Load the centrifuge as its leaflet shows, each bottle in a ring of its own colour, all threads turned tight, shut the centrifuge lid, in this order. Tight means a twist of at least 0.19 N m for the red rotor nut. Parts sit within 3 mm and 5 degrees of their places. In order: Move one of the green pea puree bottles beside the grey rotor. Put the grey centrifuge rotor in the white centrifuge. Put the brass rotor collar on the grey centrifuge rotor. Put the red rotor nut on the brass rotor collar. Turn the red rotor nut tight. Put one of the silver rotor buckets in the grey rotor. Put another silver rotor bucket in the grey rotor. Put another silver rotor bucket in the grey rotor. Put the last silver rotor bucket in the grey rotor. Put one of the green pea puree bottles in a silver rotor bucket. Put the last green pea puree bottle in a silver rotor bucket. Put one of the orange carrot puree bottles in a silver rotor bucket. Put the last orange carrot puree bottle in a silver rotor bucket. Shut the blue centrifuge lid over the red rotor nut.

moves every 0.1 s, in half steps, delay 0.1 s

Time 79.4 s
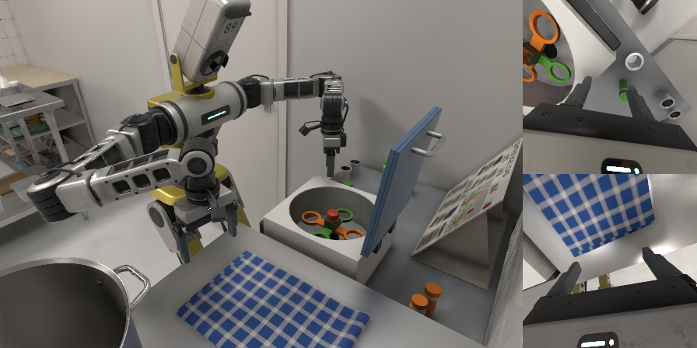C530 R469625390500600500425500434110e399588388 L551635486503600494513506599064e559588563

L478576546508448504500
L480576531506462506500
L486558514503478505500e497514509
L494538506501492502500
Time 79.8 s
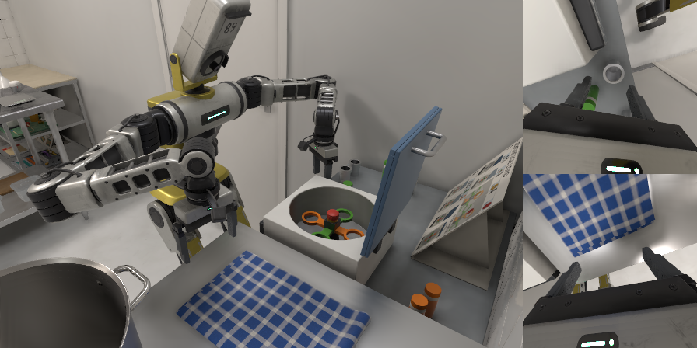C530 R469625390500600500424500434110e399588388 L547651500501600499464501593064e557594571

L500518500
hold
hold
L500500500
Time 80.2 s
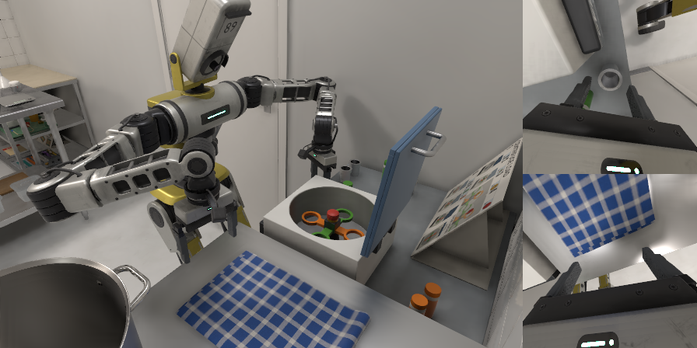C530 R469625390500600500425500434110e399588388 L546657500500600500461500592064e556595571

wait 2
L498516501
L498532501
L500536500501498502500
L500530500
